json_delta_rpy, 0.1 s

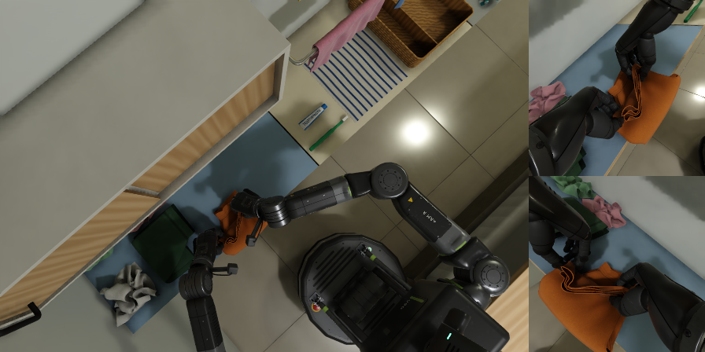R 613 101 37, -12 18 -97, 97 21 -8, 0, tips 17 41 123, 21 56 125, 5 52 126, -13 48 122, -28 50 110. L 596 216 37, -21 -17 -96, -84 54 9, 0, tips 17 -46 121, 22 -60 126, 4 -59 126, -13 -53 121, -28 -55 110. Base. Camera 551 66 1179, 8 -9 -99, -71 -70 0

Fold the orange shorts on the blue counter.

{"right": {"grip": 0.06, "thumb": {"thumb_x": -1.0, "thumb_y": -13.1, "thumb_z": 2.0}, "index": {"index_x": 0.0, "index_y": 8.1, "index_z": 1.1}, "middle": {"middle_x": -0.2, "middle_y": 10.1, "middle_z": 1.1}, "ring": {"ring_x": 0.0, "ring_y": 6.4, "ring_z": 0.0}, "little": {"little_x": 0.1, "little_y": 7.4, "little_z": 1.0}}, "left": {"position": {"x": 1.4, "y": 0.0, "z": 0.0}, "grip": 0.08, "thumb": {"thumb_x": -0.9, "thumb_y": 12.1, "thumb_z": 3.2}, "index": {"index_x": 0.2, "index_y": -8.2, "index_z": 1.1}, "middle": {"middle_x": 0.2, "middle_y": -5.2, "middle_z": 1.2}, "ring": {"ring_x": 0.0, "ring_y": -4.1, "ring_z": 0.0}, "little": {"little_x": 0.0, "little_y": -0.4, "little_z": -1.0}}}
